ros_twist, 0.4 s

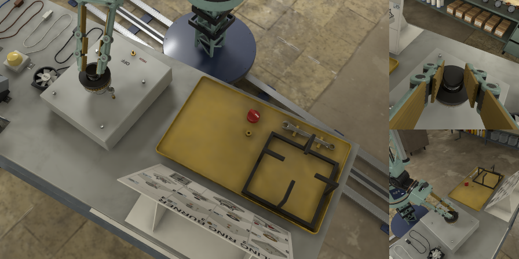R 730 114 982, 69 39 -60, 49 -87 0, 38. Camera 1026 701 1833, -34 -26 -90, -64 77 2

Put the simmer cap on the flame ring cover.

twist: {linear: {x: 0.000, y: -0.001, z: -0.031}, angular: {x: 0.01, y: -0.01, z: 0.00}}
gripper: {position: 0.000}
